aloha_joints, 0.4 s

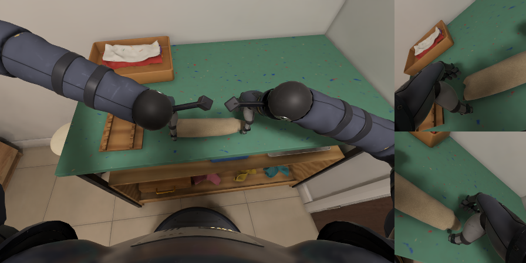R joints 53 49 -60 136 39 -92 69, 439 -141 823, -1 5 -100, 100 7 -1, 70, tips 15 4 124, 21 89 125, 4 89 125, -13 89 122, -28 92 108. L joints 106 28 -116 134 53 -83 123, 421 76 823, 0 -5 -100, -98 -18 1, 82, tips 15 2 125, 21 -95 125, 4 -95 125, -12 -96 121, -28 -96 106. Torso joints 564. Base. Head 0 58. Camera 119 0 1261, 53 0 -85, 0 -100 0
[1.849, 0.489, -2.023, 2.336, 0.932, -1.442, 2.154, 0.85, 0.015, 0.002, 0.125, 0.021, -0.095, 0.125, 0.004, -0.095, 0.125, -0.012, -0.096, 0.121, -0.028, -0.096, 0.106, 0.920, 0.849, -1.048, 2.375, 0.679, -1.614, 1.207, 0.73, 0.015, 0.004, 0.124, 0.021, 0.089, 0.125, 0.004, 0.089, 0.125, -0.013, 0.089, 0.122, -0.028, 0.092, 0.108, 0.564, 0.000, 0.000, 0.000, 0.001, 1.014]

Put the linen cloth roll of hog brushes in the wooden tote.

[1.798, 0.481, -2.057, 2.323, 0.860, -1.434, 2.170, 0.85, 0.015, 0.002, 0.124, 0.021, -0.095, 0.125, 0.004, -0.095, 0.125, -0.013, -0.096, 0.122, -0.028, -0.096, 0.106, 0.872, 0.852, -1.078, 2.362, 0.611, -1.579, 1.217, 0.73, 0.015, 0.005, 0.124, 0.021, 0.089, 0.125, 0.004, 0.089, 0.125, -0.013, 0.089, 0.122, -0.027, 0.091, 0.108, 0.564, 0.000, 0.000, 0.000, 0.003, 1.013]
